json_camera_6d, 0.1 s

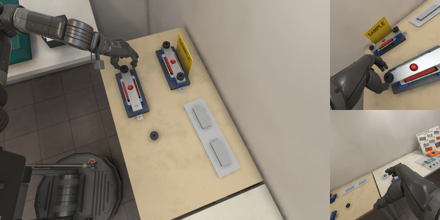R -136 360 242, 34 -44 83, 92 34 -19, 96, tips 15 -12 123, 21 106 124, 4 106 125, -13 107 122, -28 104 102. L -155 -172 722, -3 37 93, -90 40 -19, 38, tips 6 -22 123, 24 -75 126, 7 -75 125, -10 -40 66, -21 -39 60. Camera 1525, 3 -37 -93
{"right": {"position": [-0.136, 0.360, 0.242], "rotation": [0.203, -0.827, -0.524, 0.920, 0.345, -0.187], "gripper": 0.096, "thumb": [0.015, -0.012, 0.123], "index": [0.021, 0.106, 0.124], "middle": [0.004, 0.106, 0.125], "ring": [-0.013, 0.107, 0.122], "little": [-0.028, 0.104, 0.102]}, "left": {"position": [-0.155, -0.172, 0.722], "rotation": [0.437, 0.840, -0.321, -0.899, 0.395, -0.190], "gripper": 0.038, "thumb": [0.006, -0.022, 0.123], "index": [0.024, -0.075, 0.126], "middle": [0.007, -0.075, 0.125], "ring": [-0.010, -0.040, 0.066], "little": [-0.021, -0.039, 0.060]}}

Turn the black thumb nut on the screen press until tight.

{"right": {"position": [-0.138, 0.364, 0.240], "rotation": [0.204, -0.826, -0.526, 0.919, 0.346, -0.187], "gripper": 0.096, "thumb": [0.015, -0.012, 0.123], "index": [0.021, 0.106, 0.124], "middle": [0.004, 0.106, 0.125], "ring": [-0.013, 0.107, 0.122], "little": [-0.028, 0.104, 0.102]}, "left": {"position": [-0.162, -0.162, 0.717], "rotation": [0.535, 0.790, -0.298, -0.844, 0.487, -0.223], "gripper": 0.056, "thumb": [0.033, -0.003, 0.124], "index": [0.024, -0.075, 0.125], "middle": [0.007, -0.075, 0.125], "ring": [-0.010, -0.040, 0.066], "little": [-0.021, -0.039, 0.059]}}
